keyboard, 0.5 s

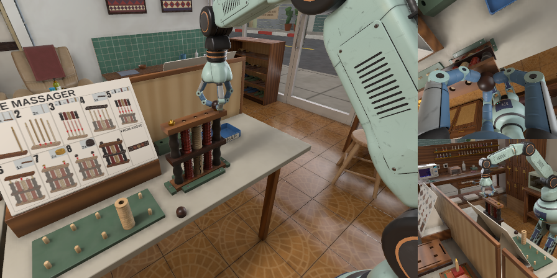R 20 284 660, 0 100 0, 94 0 -33, 25, tips 0 -22 132, 16 10 131, -18 11 132. Base. Camera 1360, -1 53 85, 100 2 0

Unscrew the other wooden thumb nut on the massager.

> r1 w1 q63 x15 thumb 0 4 -2 index -4 -3 -4 middle 5 -3 -4
